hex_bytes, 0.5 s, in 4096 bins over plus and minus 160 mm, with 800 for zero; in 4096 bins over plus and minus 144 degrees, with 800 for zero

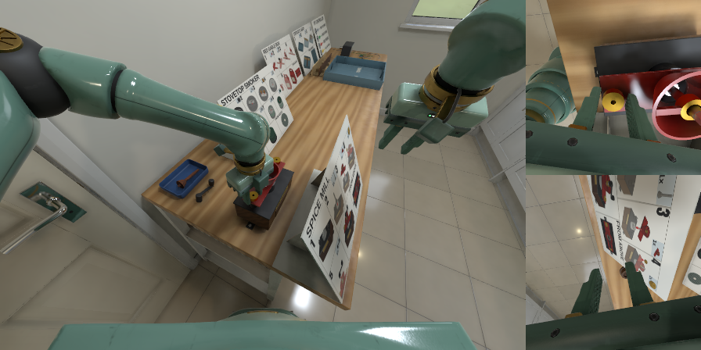R 276 237 286, 10 96 26, -93 0 38, 32. L -28 408 276, 1 100 1, 71 -1 71, 35. Base. Head 0 49. Camera 1407, 0 76 65, 100 0 0

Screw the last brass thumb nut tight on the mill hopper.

800800800800800800B477F98078008017FF816FFF800800800800800
